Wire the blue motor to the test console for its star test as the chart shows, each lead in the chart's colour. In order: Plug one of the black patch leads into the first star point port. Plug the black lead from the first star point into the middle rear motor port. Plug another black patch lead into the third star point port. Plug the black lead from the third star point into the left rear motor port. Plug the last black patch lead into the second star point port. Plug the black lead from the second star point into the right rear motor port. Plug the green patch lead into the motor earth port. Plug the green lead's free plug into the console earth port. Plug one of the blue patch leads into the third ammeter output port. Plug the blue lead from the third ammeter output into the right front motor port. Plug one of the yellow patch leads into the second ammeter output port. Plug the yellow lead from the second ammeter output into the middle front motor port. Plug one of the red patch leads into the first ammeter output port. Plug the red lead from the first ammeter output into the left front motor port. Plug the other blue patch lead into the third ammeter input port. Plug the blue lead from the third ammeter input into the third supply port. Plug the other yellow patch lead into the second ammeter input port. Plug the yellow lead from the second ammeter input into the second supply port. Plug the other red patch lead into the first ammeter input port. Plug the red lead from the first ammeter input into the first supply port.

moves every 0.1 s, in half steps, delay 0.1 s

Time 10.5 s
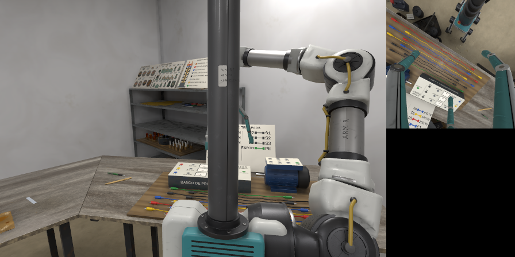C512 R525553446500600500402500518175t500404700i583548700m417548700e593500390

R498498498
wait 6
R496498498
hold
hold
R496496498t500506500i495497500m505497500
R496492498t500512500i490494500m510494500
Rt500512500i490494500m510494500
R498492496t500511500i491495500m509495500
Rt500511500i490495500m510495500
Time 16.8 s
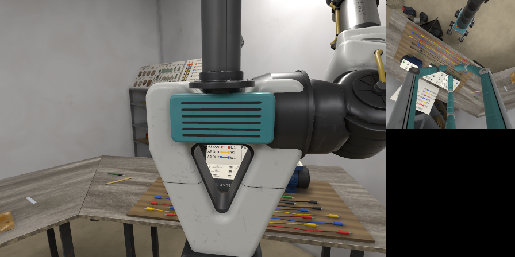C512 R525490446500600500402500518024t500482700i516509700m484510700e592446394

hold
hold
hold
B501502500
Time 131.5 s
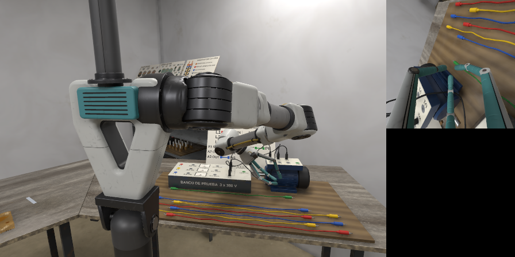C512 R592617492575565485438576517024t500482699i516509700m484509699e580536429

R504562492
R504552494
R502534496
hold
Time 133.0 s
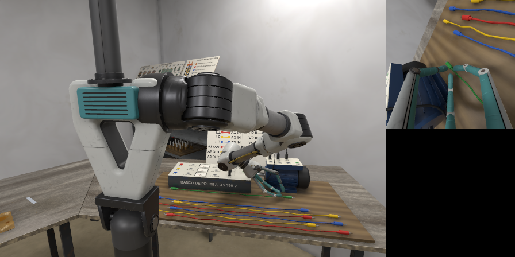C512 R597631491576563484438578513009t500488698i509505698m492505697e577543429

R500520498t500506498i492495497m508495497
R498518498t500495503i506504503m493504503
R498512498t500496502
Rm493505503
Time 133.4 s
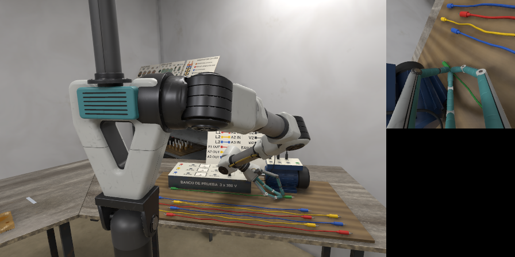C512 R597634491576563484439578513009t500487699i509505699m491503698e576544430

Ri504503501m495505502
Rt500503500i499501501m499502502
Rt500505500i497500501m503500501
Rt500505500
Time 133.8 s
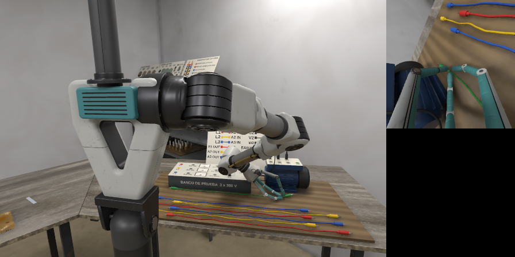C512 R597634491576563484439578513008t500489700i509504699m491503699e576544430

Rt500505500i496499500m504499500
Rt500505500i496499500m504499500
Rt500505500i496499501m504500501
R498498498t500506499i496499500m504500500
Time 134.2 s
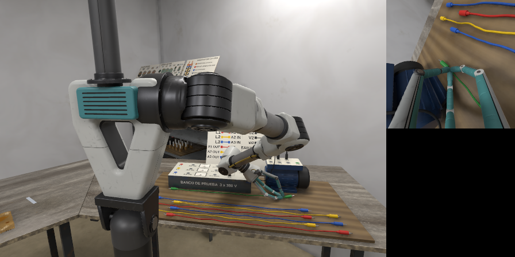C512 R597634491576563484439578513000t500493700i506502700m494502699e576545430

R498492498t500507499i494498500m505499500
R498486498t500508499i493497499m506498500
R498468498e510482498
R498450498t500506498i494496497m506498498e518470492
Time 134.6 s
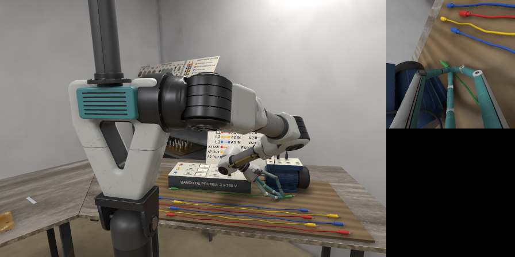C512 R597633491576563484439578513000t500495701i504503702m495503702e576544429

R498424498t500513494i485491493m514492493e524458489
R498410498t500520491i476485488m524486488e526454487
R498426498t500525488i469481483m530483483
hold
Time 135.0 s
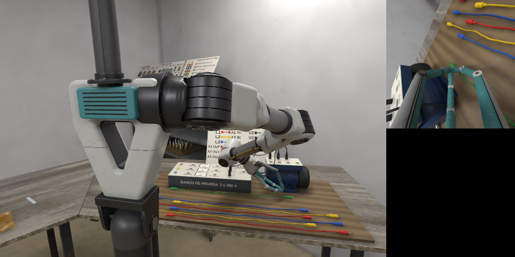C512 R597621491576563484438578513000t500497700i503503701m496503701e580537428

Rt500502499i497497498m504497498
Rm504497498
Rt500501499i497498498m504498498
Rt500504498i495497497m506497497
Rt500505498i493496497m507496497
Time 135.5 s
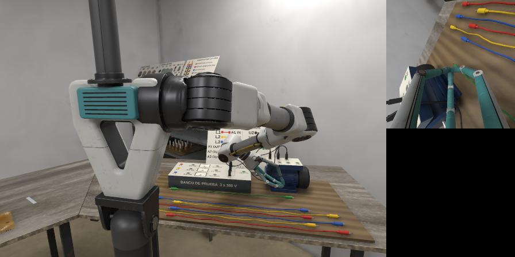C512 R598619491576563484439578513000t500495700i505504700m495503700e580536428

Rt500506498i492495497m508496497
R490504498t500504498i494496497m506497497
R476520499500496500500t500496499i501500498m499501498
R468534499500494500500t500488499i509505499m491505499
R468542499t500487500i511507500m489507500
R478534498500496500500
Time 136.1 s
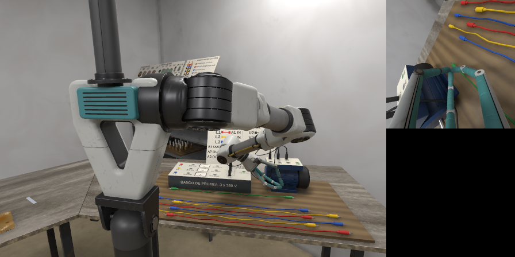C512 R595623491576563485438578512012t500487699i510506699m490506699e579539429

R488522498i504502500
Rm499500500
Ri500499500m500499500
hold
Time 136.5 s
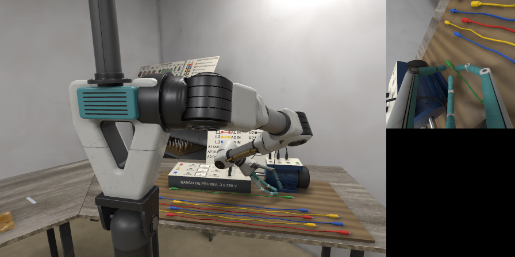C512 R593627491576563486438578511025t500481699i516510700m483510700e578541430

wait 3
R512504498502502500500t500504500i497498500m504498500
R524512497502506500500t500505499i493496498m507496498
R530520495500508500500t500501500i498499500m502499500
R526524497500508500500t500503500i496498499m504498499
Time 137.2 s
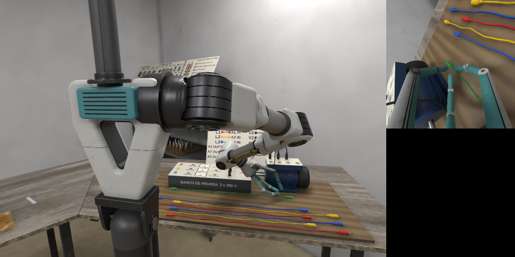C512 R596629491576563485438578513015t500485699i511507699m489506699e578541429

R514524498t500510497i488493495m512493495
R506524498t500501500i498499500m502499500
R500522498i505503502m495503502
R500520498
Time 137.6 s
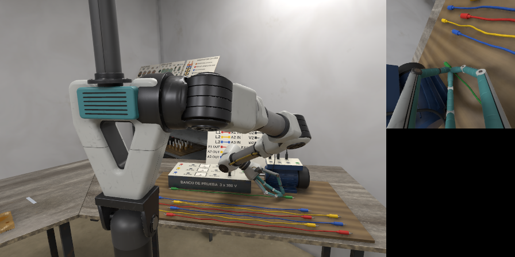C512 R598633491576563483438578514009t500487699i508505698m491505698e577543430

R498514498t500498501i504502501
hold
Ri502503501m498503501
Rt500503500i499502501m501502501
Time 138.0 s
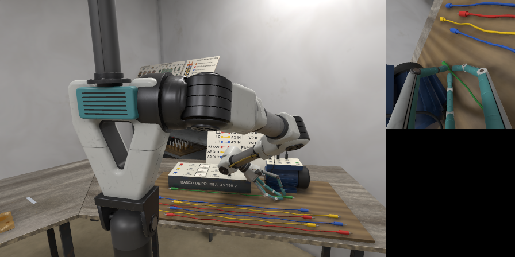C512 R598634491576563483439578514013t500485700i511504698m489504698e576544430

Rt500505500i497501501m503501501
Rt500505500
Rt500505500i496501501m504501501
Rt500505500i496501501m504501501
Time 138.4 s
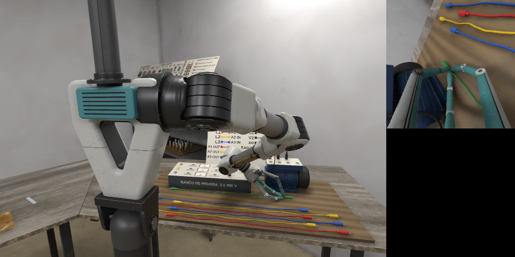C512 R598635491576563483439578514005t500491700i508502699m492502699e576544430

Rt500501500i496500501m504500501
Ri495500500m505500500
R500494498i494499500m506499500
R500484498i493499499m507499499
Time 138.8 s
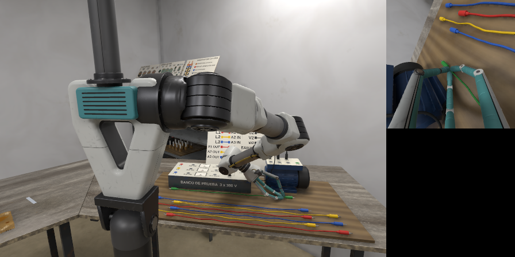C512 R598635491576563483439578514002t500491700i506501700m493501700e576544430

R500466498i493499499m507499499
R498446498t500505498i492498497m508498497
R496424498t500512495i482492492m517492492e522460494
R498410498t500519492i473487486m526487486
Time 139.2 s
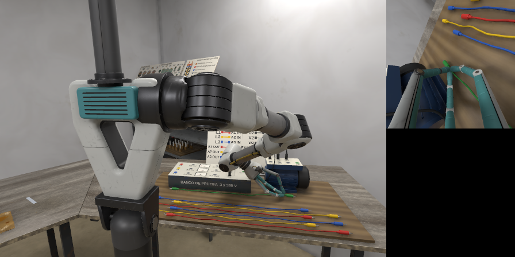C512 R598627491576563483438577514000t500494699i506501701m494501700e578541428

R496426498t500521491i470485484m529485484
R498454498
Rt500519492
Rm528485485
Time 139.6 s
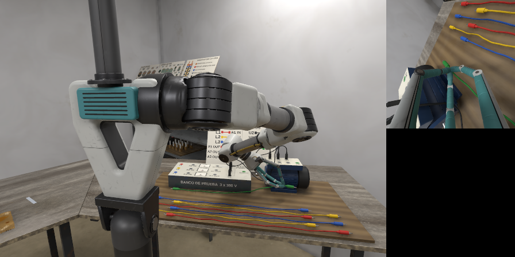C512 R598620491576563483438577514000t500495698i505501700m495501700e581536428

hold
R496496498
R500492494t500522490i467483481m532483482
R512476480504504502500t500526488i462480477m538480478
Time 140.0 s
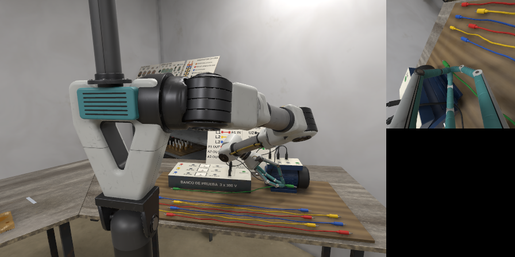C512 R598619491576563483438578514000t500496698i505501700m495501700e581536428

R527456461510510504500t500527488i461479476m538479477
R553446433520518506500t500526488m539479476
R572448410526524507500
R588458394530530509500
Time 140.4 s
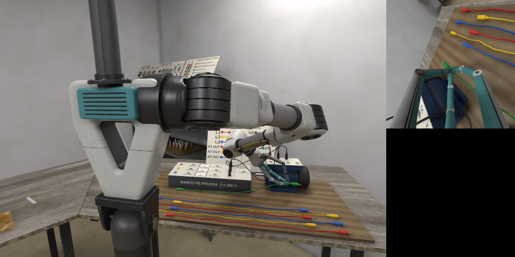C512 R606612481572567483438573527000t500497697i505502700m496502700e588532417

R594466388534532509500e567460354
R596470386534534511500
R596472386536534511500
R598474386536534511500
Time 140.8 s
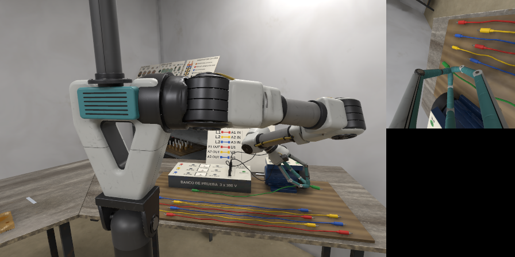C512 R621609463564575484441562551000t500497697i505502700m496502700e598526394

R600476388536534511500
R602474390538534511500
R604472392538536511500
R606468396538536511500
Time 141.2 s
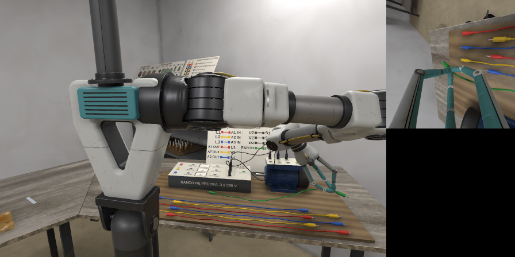C512 R635606448558581488448548570000t500497697i505502700m496502700e601520370

R608460402538536511500
R608446420536534511500
R601430446536534511500
R568416495536534509500
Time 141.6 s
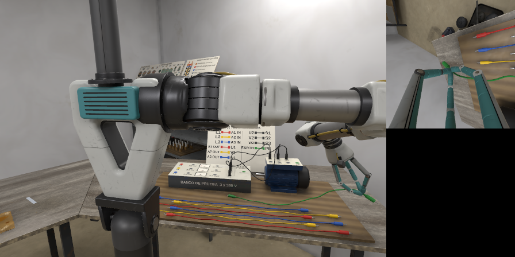C512 R652600435551586494460529587000t500497697i505502700m496502700e600514352

R529410541538534509500
R488412576538534509500
R464418591538534511500
R448426593538534511500
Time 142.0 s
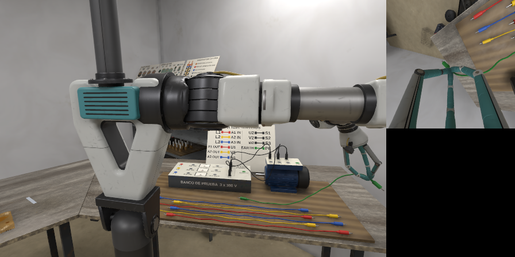C512 R654587444545589504477508597000t500497697i505502700m496502700e600513352

R440432591538534511500
R434438589538536511500
R428442588538536513500
R424448586538534513500
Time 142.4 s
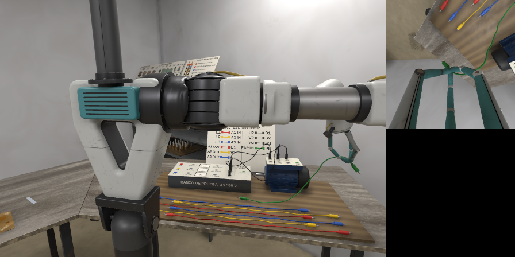C512 R645577460541590514496487599000t500497697i505502700m496502700e601513358

R420450584538534513500
R418454584538534513500
R414458586538534513500
R414462588538534511500
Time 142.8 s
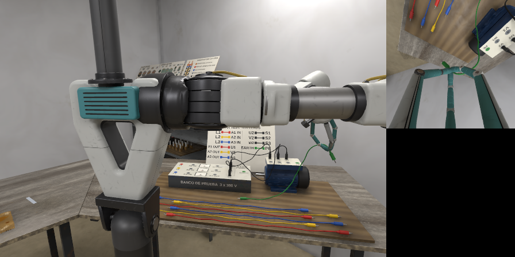C512 R632570474539589525516467593000t500497697i505502700m496502700e601513364

R412466592538534511500
R414474596538536511500e503496556
R420484604540536513500e501496566
R442506613540534513500
